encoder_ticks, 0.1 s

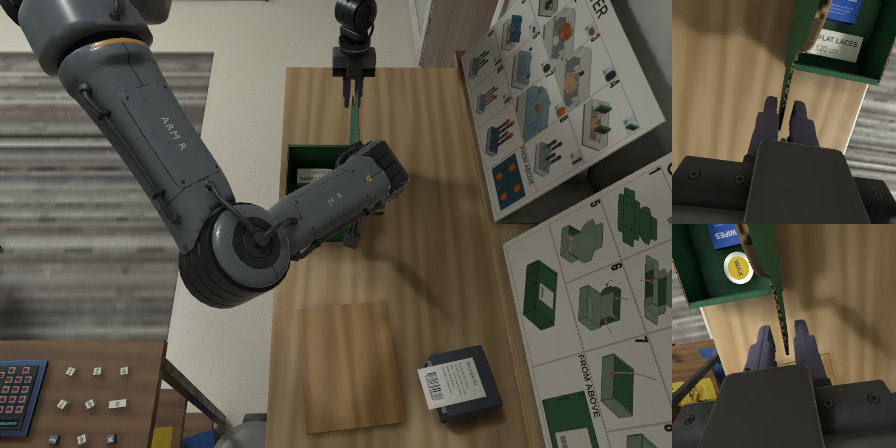R joints 48 51 -84 101 -56 -18 38, 374 -203 972, 0 26 -96, 100 0 0, 22. L joints 54 39 -92 99 -56 -22 49, 377 113 971, 0 -26 -97, -100 1 0, 15. Torso joints 667. Base. Camera 316 -733 1831, 2 51 -86, 100 -1 1
2593,2633,1096,3202,1414,1844,2480,22,2662,2490,1007,3177,1414,1803,2603,15,667,0,0,2048

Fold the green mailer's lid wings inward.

2593,2630,1096,3202,1412,1842,2482,0,2675,2486,992,3179,1419,1807,2612,0,666,0,0,2048
